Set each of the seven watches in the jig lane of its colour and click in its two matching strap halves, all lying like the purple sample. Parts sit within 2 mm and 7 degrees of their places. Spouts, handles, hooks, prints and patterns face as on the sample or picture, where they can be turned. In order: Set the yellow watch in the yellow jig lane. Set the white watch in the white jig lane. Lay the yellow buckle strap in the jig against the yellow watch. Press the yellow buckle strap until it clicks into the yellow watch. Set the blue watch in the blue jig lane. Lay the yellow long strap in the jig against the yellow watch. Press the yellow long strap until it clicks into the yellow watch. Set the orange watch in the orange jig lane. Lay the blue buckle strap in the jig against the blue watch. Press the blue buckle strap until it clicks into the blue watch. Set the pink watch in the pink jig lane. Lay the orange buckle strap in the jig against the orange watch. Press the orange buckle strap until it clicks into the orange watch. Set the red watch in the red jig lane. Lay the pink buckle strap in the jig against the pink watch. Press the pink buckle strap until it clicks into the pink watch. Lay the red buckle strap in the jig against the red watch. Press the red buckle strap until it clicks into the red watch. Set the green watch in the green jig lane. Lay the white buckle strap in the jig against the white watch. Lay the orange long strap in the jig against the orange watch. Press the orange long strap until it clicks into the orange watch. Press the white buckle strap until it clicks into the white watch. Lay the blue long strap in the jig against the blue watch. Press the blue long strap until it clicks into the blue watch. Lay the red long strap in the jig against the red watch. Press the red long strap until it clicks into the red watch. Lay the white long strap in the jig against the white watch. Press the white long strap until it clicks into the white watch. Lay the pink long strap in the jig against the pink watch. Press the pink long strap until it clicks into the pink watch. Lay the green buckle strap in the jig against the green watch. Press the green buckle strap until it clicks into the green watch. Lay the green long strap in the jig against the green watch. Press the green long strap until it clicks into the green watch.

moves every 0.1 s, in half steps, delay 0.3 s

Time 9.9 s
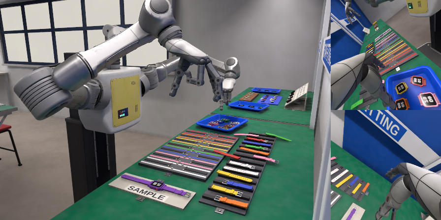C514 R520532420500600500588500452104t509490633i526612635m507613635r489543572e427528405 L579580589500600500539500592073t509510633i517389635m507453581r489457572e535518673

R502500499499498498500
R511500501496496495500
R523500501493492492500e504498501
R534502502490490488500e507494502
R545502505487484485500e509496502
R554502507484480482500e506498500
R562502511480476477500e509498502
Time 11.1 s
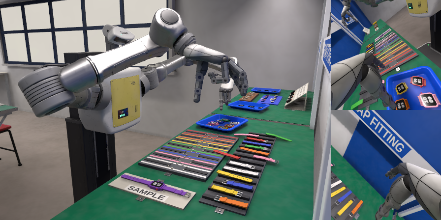C514 R539533422520597485594476474104t509490633i526612635m507613635r489543572e429527405 L578580589500600500539500592073t509510633i517389635m507453581r489457572e535518673

R553490553458446465500e498494501
R538482557455442461500e494492502
R523478562451440462500e490492501
R506484569450436465500e488490502
R489498576447432470500e488490502
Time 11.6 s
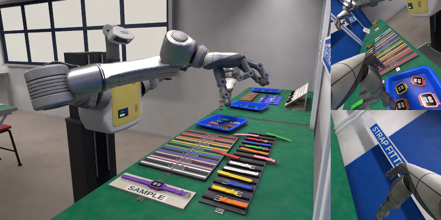C514 R558532431553579470585453525104t509490633i526612635m507613635r489543572e431525406 L579580589500600500539500592073t509510633i517389635m507453581r489457572e535518673

R470520582446428474500e484490501
R452544583446426481500e485492500
R436566578450426488500e490490503
R427584570457426502500e496490501
R425582558472432517500e514488504
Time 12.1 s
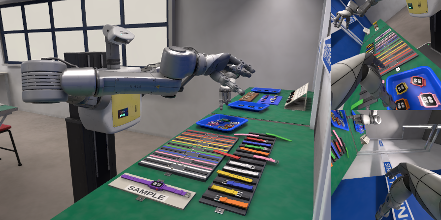C514 R561530451587547482539461583104t509490633i526612635m507613635r489543572e427522406 L579580589500600500539500592073t509510633i517389635m507453581r489457572e535518673

R431584542481442535500e529486506
R436580523488452550500e544486508
R440576503487464562500e550488508
R440570487483476568500e553488509
R439564472476484568500e552488512
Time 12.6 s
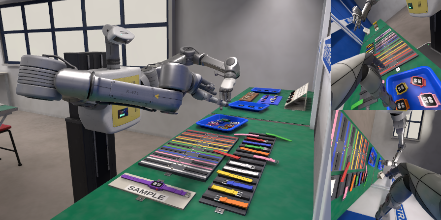C514 R544549469584550521482490598104t509490633i526612635m506613635r489543572e426519407 L578580589500600500539500592073t509510633i517389635m507453581r489457572e535518673

R442554461473490564500e547488511
R447542455472494559500e543488512
R453530456472498552500e539490511
R460522458474502545500e534492511
R468514462478504538500e528492508
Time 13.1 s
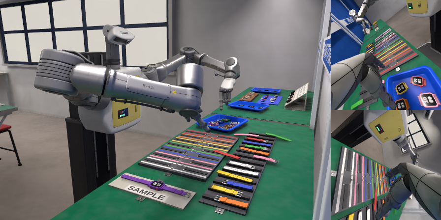C514 R527569465540589523467490594104t509490633i526612635m506613635r489543572e437516409 L579580589500600500539500592073t509510633i517389635m507453581r489457572e535518673

R474508468481504529500e523494508
R481504479487502519500e518498505
R488500489493502511500
R494498495
R498498499498500501500
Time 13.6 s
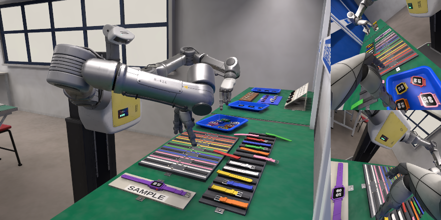C514 R516575454505600504470498595104t509490633i526612635m506613635r489543572e443514411 L579580589500600500539500592073t509510633i517389635m507453581r489457572e535518673

hold
hold
hold
hold
R496498499
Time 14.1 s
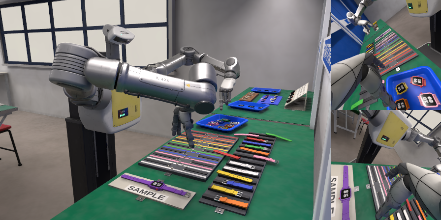C514 R515575452500600500471500596104t509490633i526612635m506613635r489543572e444514411 L579580589500600500539500592073t509510633i517389635m507453581r489457572e535518673

R494498500
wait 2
Lt500497501i499501500
Lt501494501i499504501
Lt502491500i500507500
Lt502490500i500507500
Lt501490500i500507499
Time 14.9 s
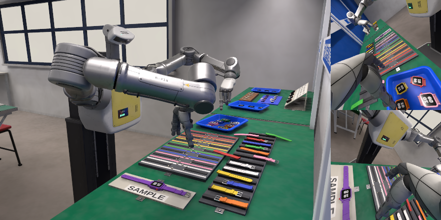C514 R514575452500600500471500596104t509490633i526612635m506613635r489543572e444514411 L579580589500600500539500592072t509510633i517390635m507453581r489457572e535518673

Lt502490500i500508499
Lt502490500i500509500
Lt502490500i500510500
Lt502490500i500510500
Lt500501500i500502500
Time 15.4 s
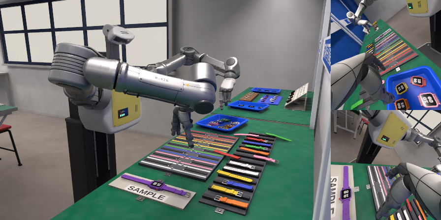C514 R514575452500600500471500596104t509490633i526612635m506613635r489543572e444514411 L579580589500600500539500592050t511494634i516403635m507453581r489457572e535518673

Lt500496500i500504500m500500499r500500499
Lt500501500i500502500
Lt500498500i500505500
Lt500498500i500504500
Lt501497500m500500501
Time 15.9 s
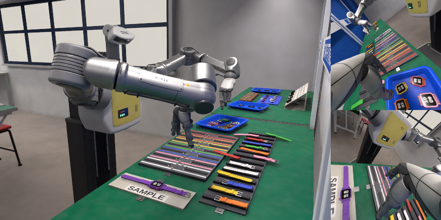C514 R514575452500600500471500596104t509490633i526612635m506613635r489543572e444514411 L579580589500600500539500592036t513486634i516413636m507453580r489457572e535518673

hold
Lt500501500i500502500
Lt500496499i500506499m500500499r500500499
Lt500499500i499500500m500499500r500500501
Lt500498500i500498500m500499500r500500501
